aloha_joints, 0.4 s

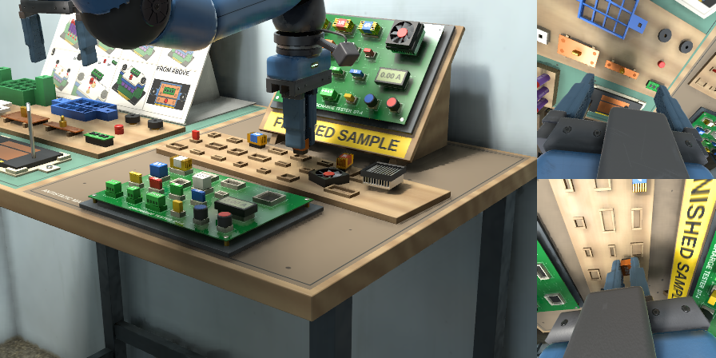R joints 3 25 71 0 -96 -92, 584 -246 869, 0 -1 -100, 100 -3 0, 15. L joints -5 16 101 0 -111 13, 532 174 956, 9 -1 -100, 14 -99 2, 94. Torso joints 747. Base. Camera -413 -874 1217, 78 53 -33, 56 -83 -2
[-0.092, 0.273, 1.758, -0.002, -1.943, 0.231, 1.00, 0.056, 0.429, 1.245, -0.007, -1.672, -1.602, 0.16, 0.747, 0.000, 0.000, 0.000]

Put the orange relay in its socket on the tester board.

[-0.092, 0.272, 1.759, -0.002, -1.943, 0.231, 1.00, 0.041, 0.365, 1.378, -0.007, -1.743, -1.212, 0.00, 0.747, 0.000, 0.000, 0.000]
